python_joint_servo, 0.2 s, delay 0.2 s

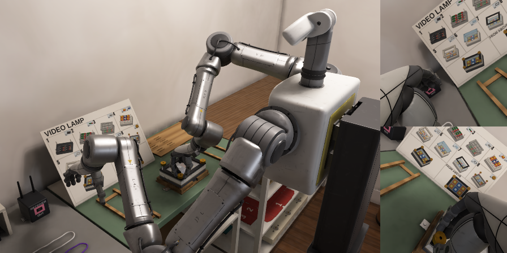R joints 105 13 -108 110 -128 69 -52, 460 90 78, 1 1 -100, 99 11 1, 17, tips 16 34 133, 25 68 135, 7 66 133, -11 44 66. L joints 9 46 6 127 42 -93 25, 541 439 163, 0 0 -100, -100 0 0, 104, tips 7 24 126, 25 -126 126, 7 -126 127, -11 -127 123. Torso joints 796. Base. Camera -246 914 830, 56 -70 -45, -78 -63 1
right.servo_j([1.839, 0.220, -1.885, 1.912, -2.226, 1.207, -0.909])
right.gripper.move(0.017)
right.move_thumb(0.016, 0.034, 0.133)
right.move_index(0.025, 0.068, 0.135)
right.move_middle(0.007, 0.066, 0.133)
right.move_ring(-0.011, 0.044, 0.066)
left.servo_j([0.157, 0.808, 0.099, 2.223, 0.726, -1.620, 0.435])
left.gripper.move(0.104)
left.move_thumb(0.007, 0.024, 0.126)
left.move_index(0.025, -0.126, 0.126)
left.move_middle(0.007, -0.126, 0.127)
left.move_ring(-0.011, -0.127, 0.123)
torso.move(0.796)
base.move(0.000, 0.000, 0.000)

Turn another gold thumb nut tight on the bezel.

right.servo_j([1.724, 0.062, -1.771, 1.528, -1.773, 1.640, -0.439])
right.gripper.move(0.001)
right.move_thumb(0.016, 0.045, 0.130)
right.move_index(0.025, 0.063, 0.134)
right.move_middle(0.006, 0.064, 0.133)
right.move_ring(-0.011, 0.045, 0.061)
left.servo_j([0.158, 0.807, 0.097, 2.222, 0.725, -1.620, 0.436])
left.move_thumb(0.007, 0.023, 0.126)
left.move_ring(-0.011, -0.126, 0.123)
